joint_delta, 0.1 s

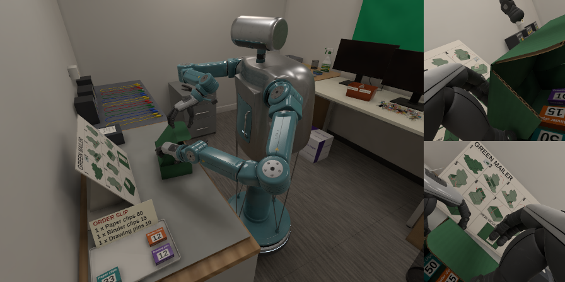R joints 95 12 -86 122 38 -100 93, 445 37 1019, 23 5 -97, 96 18 23, 60, tips 15 7 124, 21 81 125, 4 83 125. L joints 50 56 -59 113 60 -25 22, 512 127 914, 17 -48 -86, -77 48 -42, 52, tips 15 -13 124, 21 -80 125, 4 -81 126. Torso joints 283. Base. Camera 486 932 1493, -17 -83 -54, -98 21 -1

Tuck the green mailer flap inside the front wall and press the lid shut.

R499478513441527489496487t500513500i499494500m500496499 L493496497493494510496505t496506501i500500500m500500500 B500500500
